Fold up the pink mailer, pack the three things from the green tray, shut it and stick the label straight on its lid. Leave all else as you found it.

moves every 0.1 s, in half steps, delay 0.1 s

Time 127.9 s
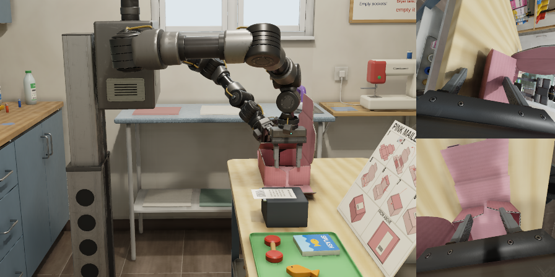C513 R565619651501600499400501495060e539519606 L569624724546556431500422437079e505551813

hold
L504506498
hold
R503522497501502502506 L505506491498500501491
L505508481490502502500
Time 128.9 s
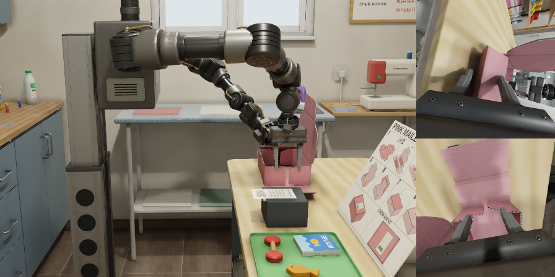C513 R565619651501600500400501495063e539519605 L569622719546551427499418442056e506553812

L506480465530500500500
L505488465535500500500
L506494469538500501500
L505500472540500502497
L506504473542500501500e559448424
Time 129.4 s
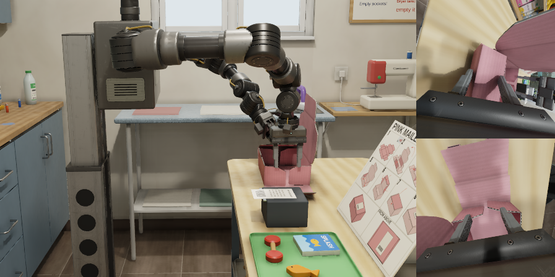C513 R565619651501600500400501495063e539519605 L568617711546567441499434425057e515544805

L505508476544500501497e558448414
L506510478546500500500e557448401
L505512482546500500500
L507514486546500500500
L506520493546500500497
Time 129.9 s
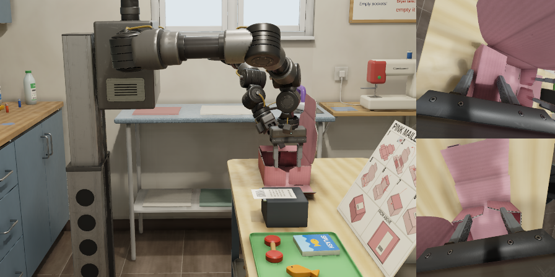C513 R565619651501600500400501495063e539519605 L568618706546583467499464407053e528532784

L507526495546500500500
L506532499541498500490
L506536504533498501500
L506536508520500502490
L505534515510500502483
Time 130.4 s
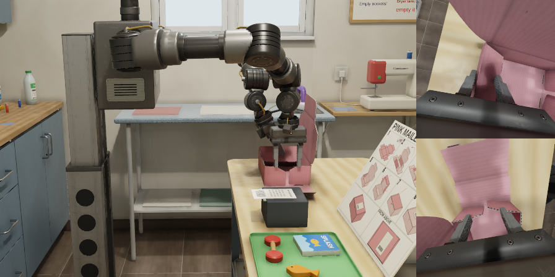C513 R565619651501600500400501495063e539519605 L569623705547588496499496400041e534529760

L505526511503500501490
L503520507498500501490
L506516508492500501475
L505514507477500503500
L504512505473500503500
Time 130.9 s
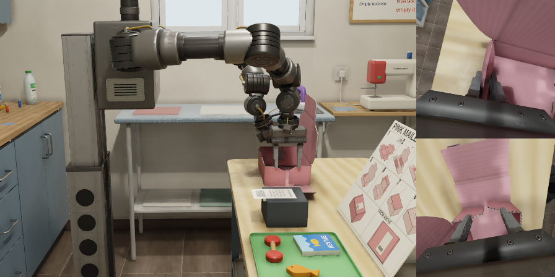C513 R565619651502600500400502495063e539519605 L569626708547588498499499400017e534531761

hold
L503510503501500502500
L503510503520500502500e510486448
R501524497 L504510505527498501500e512490436
Le508492457
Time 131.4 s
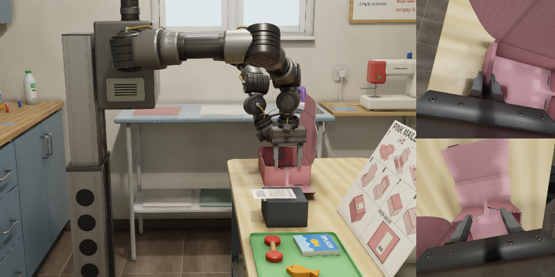C513 R565619651501600500400501495063e539519605 L569626708546588493499492400012e533532766

hold
hold
R501524497 L504508500
L504508500503500501500
hold
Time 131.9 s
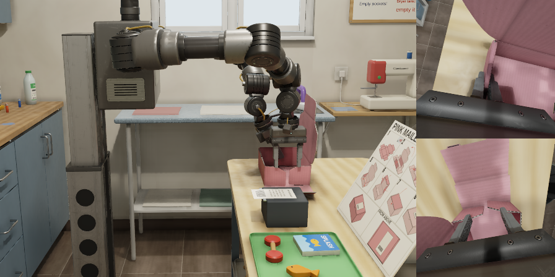C513 R565619651502600499400501495063e539519605 L569627709546589499499499400009e534531761

hold
hold
hold
hold
hold
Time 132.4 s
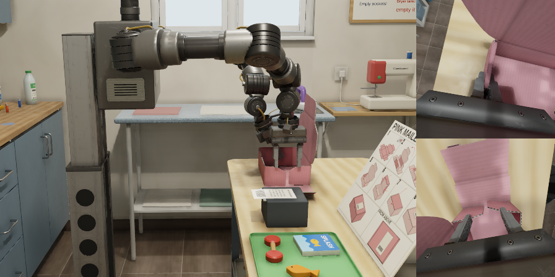C513 R565619651502600500400501495063e539519605 L569627709546589500499500400008e534531760

hold
hold
L504520498500500500505
L504532498
L504540500501502502500
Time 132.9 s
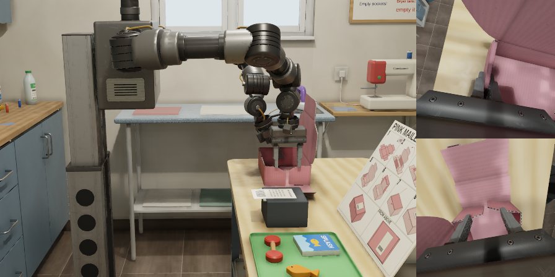C513 R565619651502600500400502495063e539519605 L569627709546589500499500400008e534531760

L504546500503502503505
L504548500506500504500
L504544500503500503505
L504530500505500502500
L504526500
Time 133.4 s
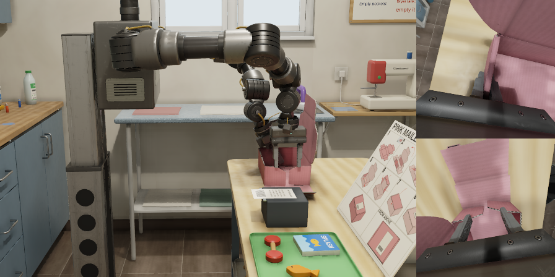C513 R565619651502600499400502495063e539519606 L569631709546589501498502400009e534534759

hold
hold
L505528502508500499500
L506532504511500500500
L506536504513500499500
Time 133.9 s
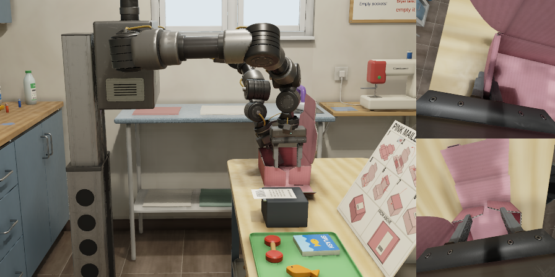C513 R565619651502600499400502495063e539519606 L569632709546589501498502400009e534534759

L507538506513500499505
L505540507512498497505
L505540507512498497505
L506540508514498496505
hold
